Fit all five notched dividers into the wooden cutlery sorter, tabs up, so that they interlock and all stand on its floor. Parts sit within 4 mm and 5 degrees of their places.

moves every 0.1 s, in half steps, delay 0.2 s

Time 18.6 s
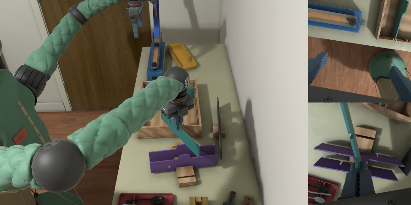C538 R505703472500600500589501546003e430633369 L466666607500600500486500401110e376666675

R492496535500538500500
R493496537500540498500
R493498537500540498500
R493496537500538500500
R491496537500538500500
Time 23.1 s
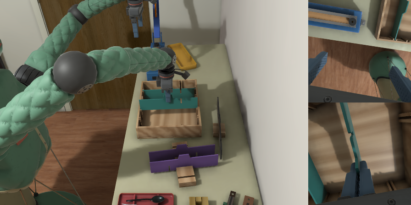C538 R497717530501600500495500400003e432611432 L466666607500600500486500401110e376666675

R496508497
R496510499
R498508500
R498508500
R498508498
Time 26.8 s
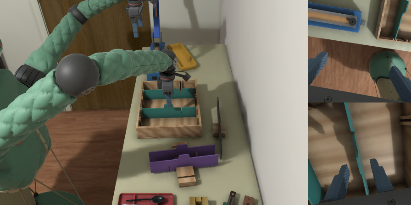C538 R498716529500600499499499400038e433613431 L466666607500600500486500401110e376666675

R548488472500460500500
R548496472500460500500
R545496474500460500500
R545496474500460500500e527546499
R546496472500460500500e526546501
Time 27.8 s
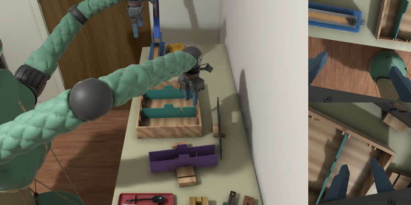C538 R522710517500600500563500422038e442627421 L466666607500600500486500401110e376666675

R545496474500460500500e520548512
R545496474500460500500e521550516
R547496474500460500500e519548518
R546498472500460500500
R546498472500460498500
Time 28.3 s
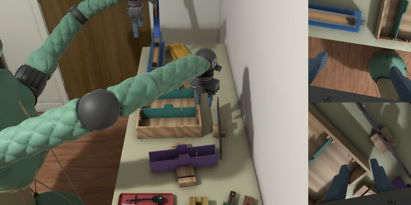C538 R535710510500600500586500450038e446635420 L466666607500600500486500401110e376666675

R543504473500462498500
R541514475500464500500
R534524480500470500500
R521532486500480500500
R509526494500490498500
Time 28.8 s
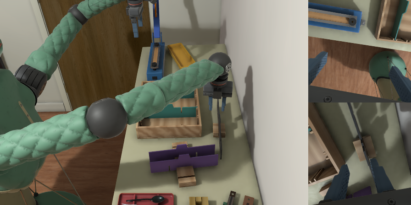C538 R547712504500600500598500481038e449644421 L466666607500600500486500401110e376666675

R501512496
R496500497
hold
hold
R498512500
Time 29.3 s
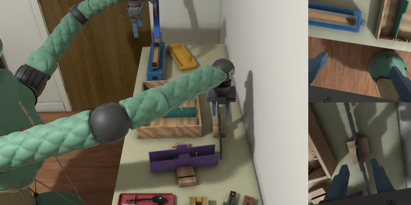C538 R549717502500600500599500488038e451648421 L466666607500600500486500401110e376666675

R498528500500498502500
R498542498
R496546497500500500486
R496536497
R496522497
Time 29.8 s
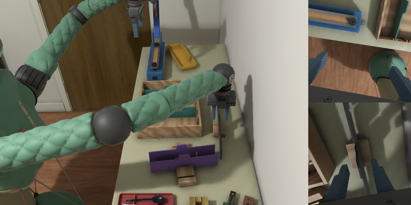C538 R550724503499600500599501489038e452652422 L466666607500600500486500401110e376666675

hold
R496502499
hold
R498498498500500500476
hold
hold
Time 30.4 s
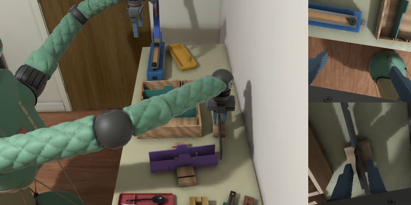C538 R549729503500600500599500488024e453654421 L466666607500600500486500401110e376666675

hold
hold
hold
R496482499
R496466499e500498524
R498444498
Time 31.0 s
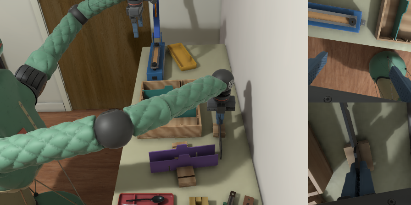C538 R550729503500600500599500488003e453655421 L466666607500600500486500401110e376666675

R496426499
R488408508
R478404518500498498500
R456422541
R434448561500496500500
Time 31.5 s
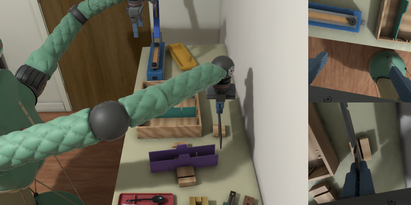C538 R548712504500600500599500488003e450647422 L466666607500600500486500401110e376666675

R421474575e493478539
R421486577500496500500
R419494579500494500500
R419496577
R421502575500496502500
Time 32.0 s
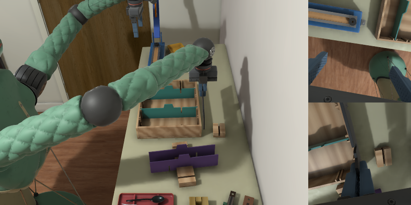C538 R531703521501600499600499492003e446636426 L466666607500600500486500401110e376666675

R426510572500496500500e499500549
R436522562502496500500e502508545
R451532546
R474536522
R489532506500500500500
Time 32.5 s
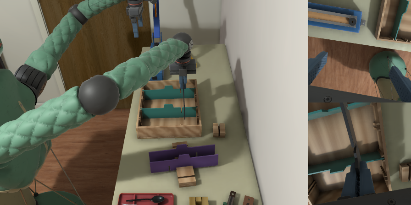C538 R513707540500600499600500496003e444632433 L466666607500600500486500401110e376666675

R498518498
R498504498
hold
hold
hold
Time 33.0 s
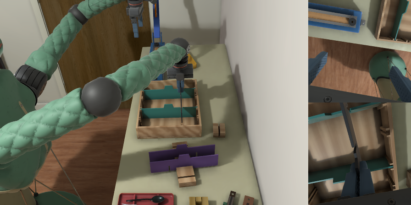C538 R511713542500600499600500496003e445635435 L466666607500600500486500401110e376666675

R498500498
R498504498
R498504498
R496504499
R496506499
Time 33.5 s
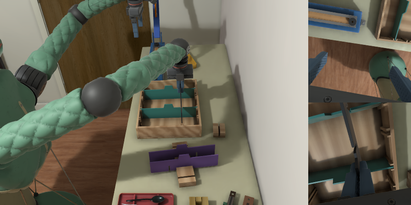C538 R511714542500600499600500496003e445635435 L466666607500600500486500401110e376666675

R496508497
R498508498
R498510498
R498510498
R496508497
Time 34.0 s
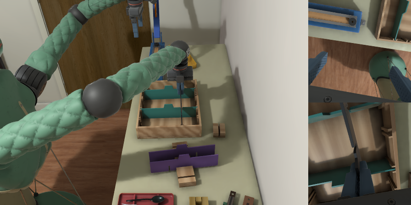C538 R511716542500600499600500496003e446636435 L466666607500600500486500401110e376666675

R496506499
R498508500
R498508500
R498508498
R496508497
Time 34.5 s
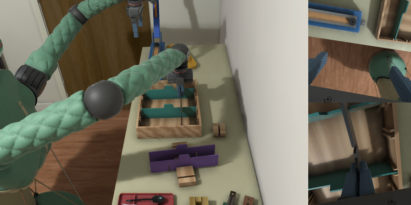C538 R511719542500600499600500496003e447638435 L466666607500600500486500401110e376666675

R496508497
R498508500
R498508500500498500500
R498510498
R496510497
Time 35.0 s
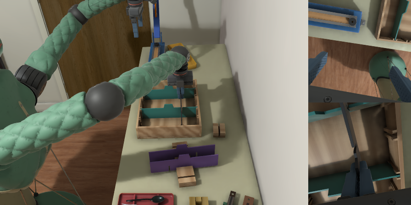C538 R511722542500600499600500496003e447639435 L466666607500600500486500401110e376666675

R496508497
R496508497
R498508498
R498510500
R498508500
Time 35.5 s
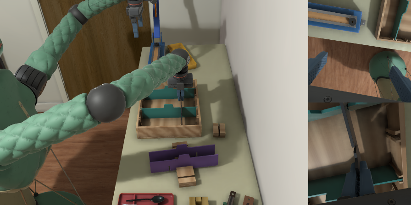C538 R511726542500600499600500496003e448641435 L466666607500600500486500401110e376666675

R496508497
R496508497
R496508497
R496508499
hold
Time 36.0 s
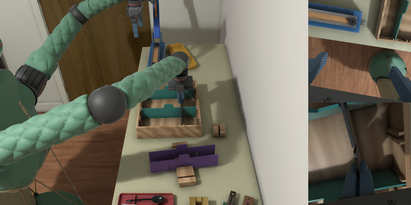C538 R511729542500600499600500496003e449642435 L466666607500600500486500401110e376666675

hold
hold
R498498498500500500513
hold
hold
hold
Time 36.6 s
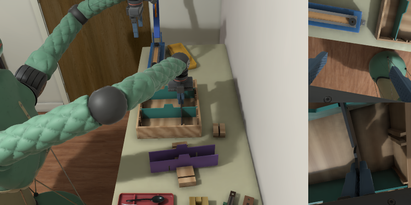C538 R511730542500600500600500496014e449643435 L466666607500600500486500401110e376666675

R496484497500500500522e501502518
R496464499
R497436495
R498412487500504500500
R497414469500516500500
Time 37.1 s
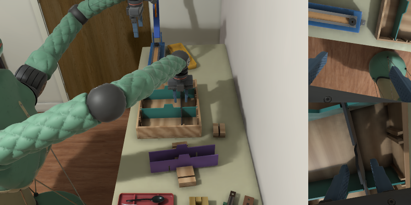C538 R511726542500600500600500496038e448641435 L466666607500600500486500401110e376666675

R495436448500528500500
R494466430500536500500
R493486426500538500500e491482458
R493494426500540500500e491484458
R495496426500540500500e489484457
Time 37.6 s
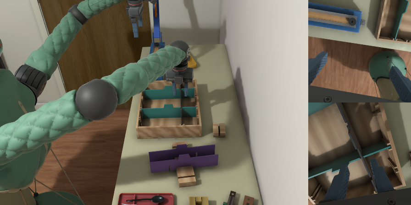C538 R511711530500600500597500476038e444631426 L466666607500600500486500401110e376665675

R493496426500540500500e491488458
R493496428500538500500e491490460
R493496428500538500500e489490459
R495498426500538500500e489492461
R495496428500540500500e486490463
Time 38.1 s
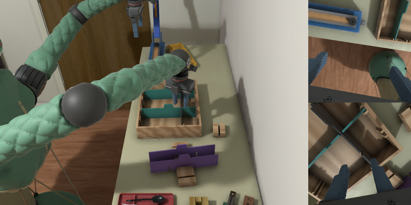C538 R510710512500600500582500443038e439624412 L466666607500600500486500401110e376666675

R493496426500540500500e486490465
R493496426500540500500e486490465
R493496428500538500500e486490467
R495496428500538500500e486492467
R495498428500538500500e485492469
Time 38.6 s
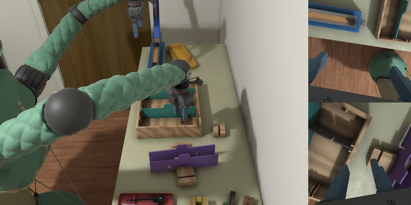C538 R509710493500600500557500418038e433618399 L466666607500600500486500401110e376666675

R495498428500538500500e485492469
R493498428500538500500e485494469
R492506430500538502500e487498471
R494514434500536500500e493508470
R496524446500528500500e508530465
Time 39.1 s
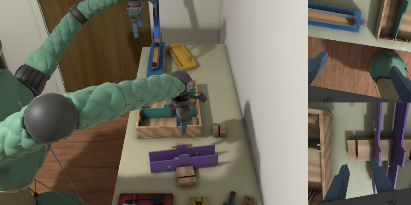C538 R507711475500600500526500403038e426613387 L466666607500600500486500401110e376666675

R496532467500516500500e518542471
R497528483500508500500e520536489
hold
hold
hold
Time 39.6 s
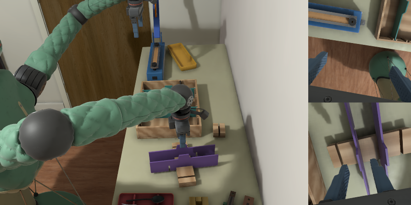C538 R507718465500600500508500400038e425617378 L467666607500600500486500401110e376666675

hold
R498514498
R498530500
R498542500
R498544500500500500486
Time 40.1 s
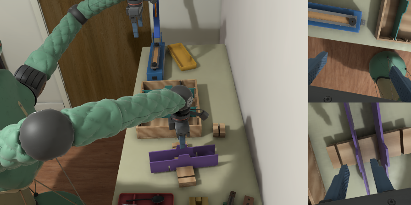C538 R507720465500600500508500400038e425617378 L466666607500600500486500401110e376666675

R498536498
R498522498
R498510498
hold
hold
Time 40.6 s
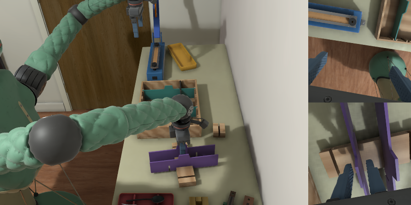C538 R507729465500600500508500400024e429622379 L466666607500600500486500401110e376666675

R498496500500500500476
hold
hold
hold
R496496497
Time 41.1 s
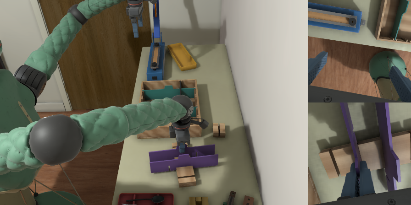C538 R507729466500600500508500400003e429622379 L466666607500600500486500401110e376666675

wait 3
R498484498
R498468500
R498446500e494484509
R498428500
R498406502
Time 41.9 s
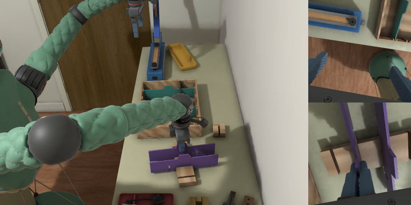C538 R507726465500600500508500400003e428621379 L466666607500600500486500401110e376666675

R496400511
R492422543500502500500
R489452581500504500500e518484570
R487478605e528490591
R485488613500504500500
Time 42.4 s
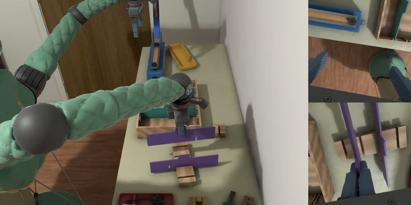C538 R507706469500600500508500400003e423613380 L466666607500600500486500401110e376666675

R484494609500504500500
R485496607500506500500
R485496607
R484498609502504498500e527512598
R486498611502506498500e522512602
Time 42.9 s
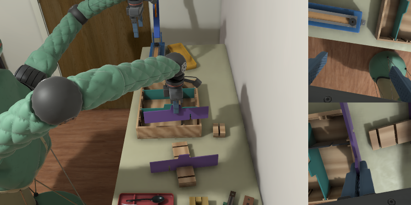C538 R504703497499600499504499400003e428610402 L466666607500600500486500401110e376666675

R486496609
R484496609500504500500
R485498605500506500500
R485504607
R486508601502504498500
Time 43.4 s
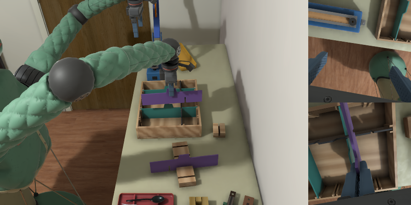C538 R500703526499600499500499400003e432611425 L466666607500600500486500401110e376666675

R489522583e513534588
R491534559500504500500e513536574
R494538531500502500500
R496530509
R498516498
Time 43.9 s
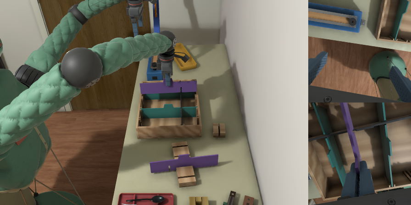C538 R498708549499600499496499400003e434616445 L466666607500600500486500401110e376665675

hold
hold
hold
hold
R498500498
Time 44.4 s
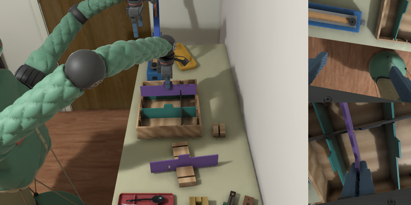C538 R497713551499600500496500400003e435618447 L466666607500600500486500401110e376665675

R498502498
R496504497
R496504497
R498506498
R498508498
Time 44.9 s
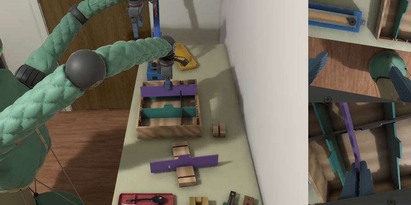C538 R497714551499600500496500400003e435618447 L466666607500600500486500401110e376665675

R498508498
R496508497
R496510499
R498510498
R498508498500500498500
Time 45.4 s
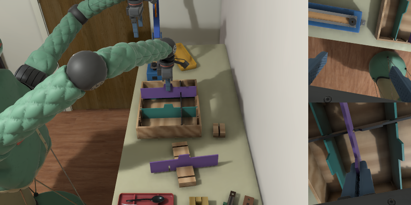C538 R497716551499600500496500400003e436619447 L466666607500600500486500401110e376665675

R498508498
R496508499
R496510499
R498508498
R498508498
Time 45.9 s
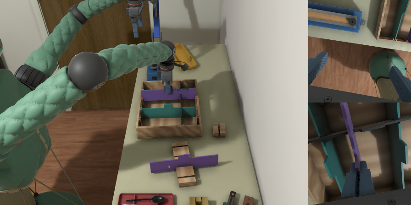C538 R497720551500600500496500400003e437620447 L466666607500600500486500401110e376665675

R498508498
R496508499
R496508499
R496508497
R498508498
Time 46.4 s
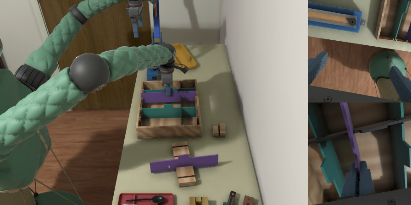C538 R497723551500600500496500400003e437622448 L466666607500600500486500401110e376665675

R498508498
R498510500e514530511
R498510498e519536506
R498510498e520538504
R498506498e520536504
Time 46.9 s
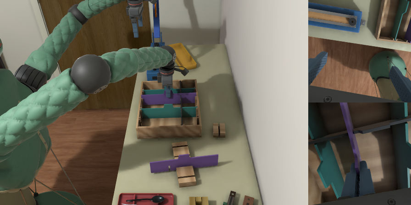C538 R497726551500600500496500400003e438623448 L466666607500600500486500401110e376665675

R498508498e517534505
R498508498
R496508497
hold
R498500498
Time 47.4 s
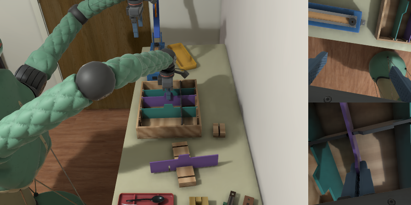C538 R497729551500600500496500400003e441628446 L466666607500600500486500401110e376665675

hold
hold
R498496498500500500500
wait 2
R496496499
R496496499500500500513
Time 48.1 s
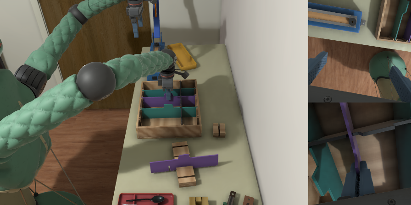C538 R498730551500600500496500400003e441628446 L466666607500600500486500401110e376665675

hold
hold
hold
R498496498500500500522
R498482498
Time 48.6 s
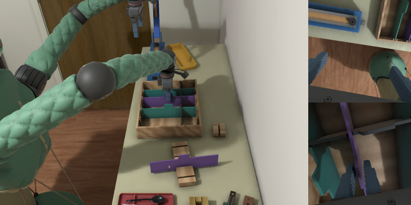C538 R497730551500600500496500400016e441628446 L466666607500600500486500401110e376665675

R498460498
R500430490
R500410478
R504420446500498500500
R506448414
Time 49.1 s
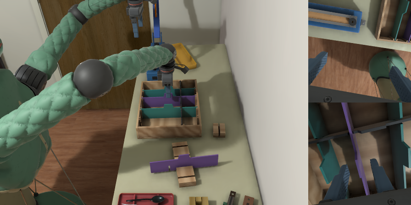C538 R498720550500600500496500400038e440625444 L466666607500600500486500401110e376665675

R510474388500496500500
R511488382502496500500e497492416
R511494382500494500500e497498418
R509496384e497504418
R509498382500496500500e495508416
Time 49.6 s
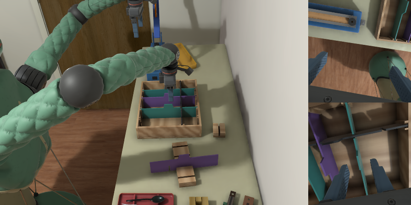C538 R500711526500600501498501400038e436617424 L466666606500600500486500401110e376665675

R511498384500496500500
R511496382500496500500
R511496382500496500500
R509496382500496500500
R509498382500496500500e485514426
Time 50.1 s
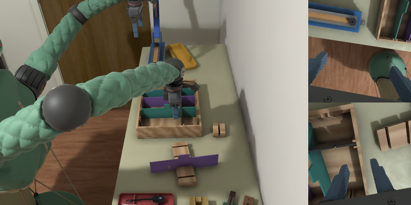C538 R503711496500600500503500400038e432616400 L466666607500600500486500401110e376666675

R512498380498496500500e483514428
R511498384498494500500e484518432
R510508388e486524434
R509518396500496500500e488528441
R505526428e499528463
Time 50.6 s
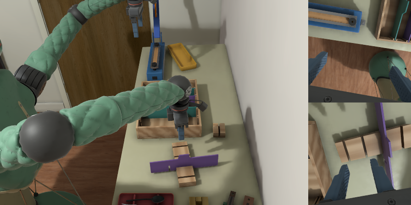C538 R507711466500600500507500400038e425618377 L466666607500600500486500401110e376666675

R502530458e507526483
R499524482e514520501
hold
hold
R496498499
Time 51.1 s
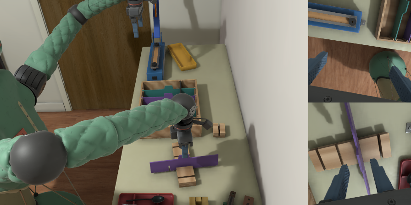C538 R508718452500600500508500400038e423622367 L466666607500600500486500401110e376666675

hold
hold
R498512498
R498528500
R498542500
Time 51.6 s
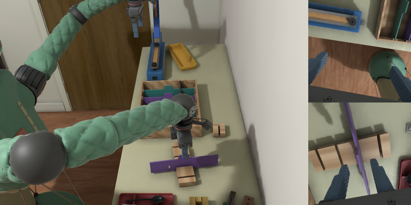C538 R508718452500600500508500400038e422622366 L466666607500600500486500401110e376666675

R498542498500500500486
R498534498
R498522498
R496510499
R496502497
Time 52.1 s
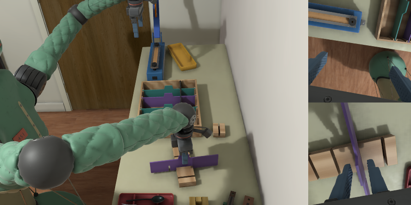C538 R508728452500600500508500400024e425626367 L466666607500600500486500401110e376666675

hold
R498496498500500500476
hold
hold
hold
